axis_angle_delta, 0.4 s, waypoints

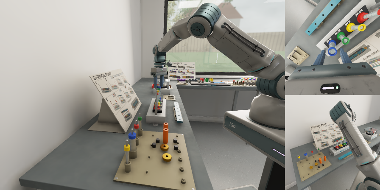R 417 -438 157, 0 1 -100, 84 54 0, 49. Camera 679 421 338, -17 -95 -26, -98 18 -1

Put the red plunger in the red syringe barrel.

position: 2.1 4.2 5.9; rotation: 0.00 0.00 1.00 16.7; gripper: 3.6
